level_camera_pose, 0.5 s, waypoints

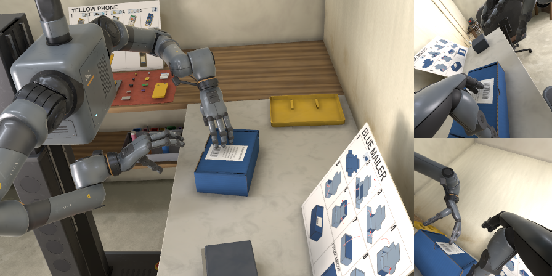R -178 730 1041, 77 56 30, 56 -82 11, 96, tips 17 -11 122, 29 103 124, 6 105 125, -18 104 121. L -56 781 1204, 0 100 6, -32 -6 95, 96, tips 17 13 122, 29 -106 123, 6 -106 125, -18 -107 121. Base. Camera 1686, -5 55 83, 100 10 0
R455682510577556530556418511096t500500500i500500500m500500500r500500500 L486695551500600506468494595096t500500500i500500500m500500500r500500500 B500500500

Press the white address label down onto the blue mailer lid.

R455682509576556531556418512096t500498500i500502499m500501500r499503500 L484700551499600506468494595096
